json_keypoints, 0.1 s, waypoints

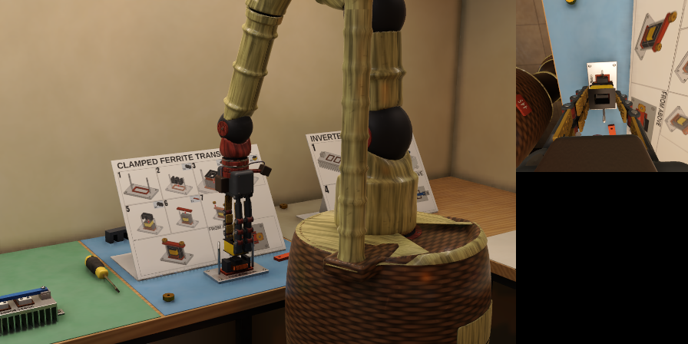R 428 -40 885, 0 0 -100, 94 -34 0, 51. Base. Camera -587 1155 1420, 60 -76 -23, -78 -62 0
{"arm": {"points": [427.6, -40.3, 1005.5, 394.3, -28.1, 885.4, 461.5, -52.3, 885.6]}, "base": [0.0, 0.0, 0.000]}

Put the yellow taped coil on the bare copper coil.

{"arm": {"points": [427.5, -41.0, 993.6, 397.3, -29.6, 873.4, 459.5, -52.4, 873.9]}}
